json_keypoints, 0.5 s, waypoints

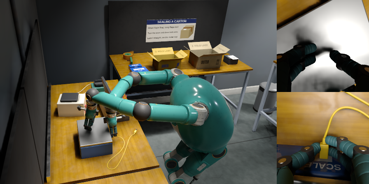R 541 93 53, -4 -11 -99, -24 97 -10, 7, tips 0 -11 144, 12 12 146, -12 14 147. L 671 96 118, 11 -14 -98, -36 -93 10, 22, tips 0 20 145, 12 -19 147, -12 -20 146. Base. Camera 564 1366 1050, -12 -87 -48, -99 11 4
{"right": {"points": [546.0, 106.7, 172.2, 544.3, 80.5, 54.3, 538.0, 106.2, 51.7], "thumb": [0.0, -10.9, 143.9], "index": [11.5, 11.5, 145.9], "middle": [-11.5, 14.1, 147.2]}, "left": {"points": [657.8, 113.3, 236.4, 663.2, 76.7, 120.3, 678.2, 115.9, 116.3], "thumb": [0.0, 20.2, 145.3], "index": [11.5, -18.7, 146.7], "middle": [-11.5, -19.5, 146.5]}, "base": [0.0, 0.0, 0.000]}

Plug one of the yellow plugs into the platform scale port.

{"right": {"points": [542.7, 107.0, 172.2, 541.5, 83.9, 54.0, 536.8, 103.3, 52.0], "thumb": [0.0, 16.6, 126.9], "index": [11.5, -12.2, 134.0], "middle": [-11.5, -12.6, 133.6]}, "left": {"points": [661.1, 115.5, 232.5, 665.1, 77.3, 116.6, 680.8, 118.8, 112.1], "index": [11.5, -19.0, 146.5], "middle": [-11.5, -22.6, 147.9]}, "base": [-0.2, -0.1, 0.000]}
